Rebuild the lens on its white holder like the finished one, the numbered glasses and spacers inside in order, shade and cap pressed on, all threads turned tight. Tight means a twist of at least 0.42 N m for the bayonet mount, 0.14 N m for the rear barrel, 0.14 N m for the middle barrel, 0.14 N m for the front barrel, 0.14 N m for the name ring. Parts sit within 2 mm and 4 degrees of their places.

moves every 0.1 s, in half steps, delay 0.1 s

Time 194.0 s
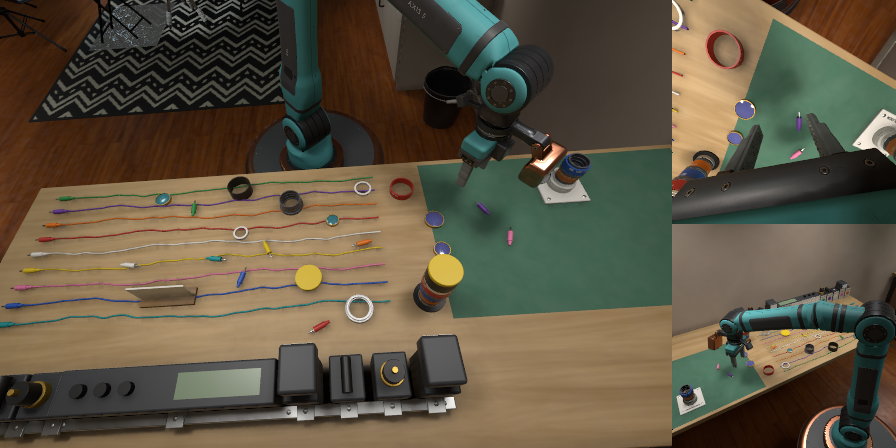C558 R565644364501600500575499566062

R343526478499488503500
R345526477501488502500
R345528477501488502500
R345526479500486500500
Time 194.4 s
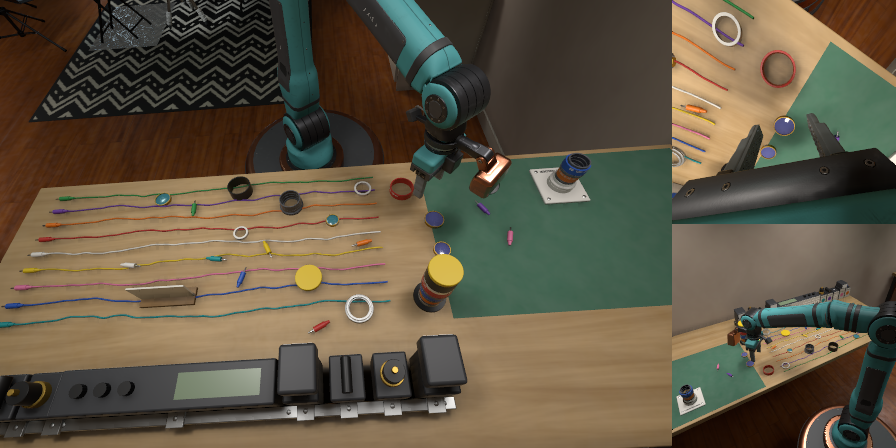C558 R542648361500600500571500570062

R345528479498486501500
R345526479498486501500
R347528478498488501500
R352528478498488501500
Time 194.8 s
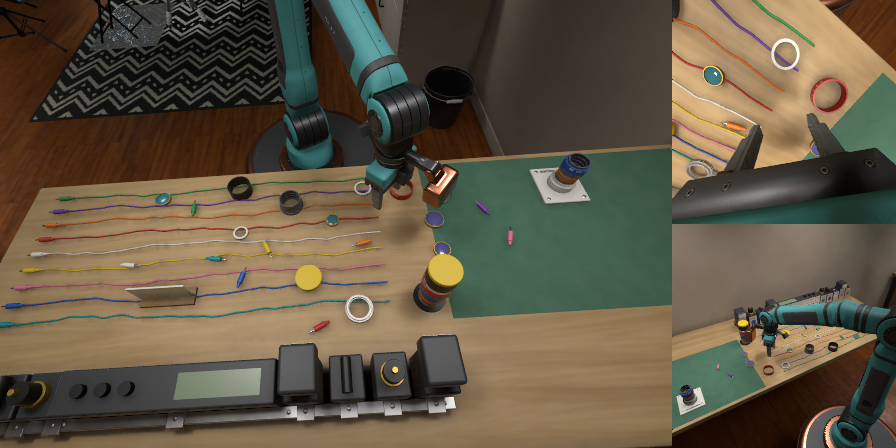C558 R519653358501600500566499575062

R358530481499490503500
R380534483499490503500
R407540487
R441540491
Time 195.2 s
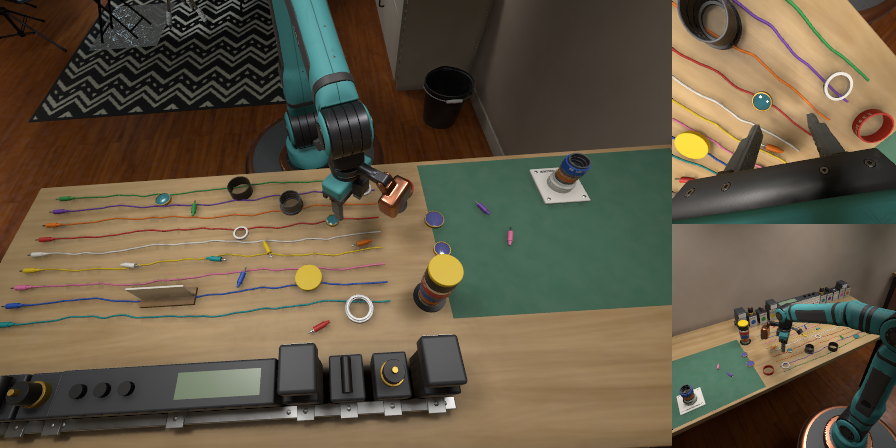C558 R497657355501600500561500579062

R466534496
hold
R493510499
hold
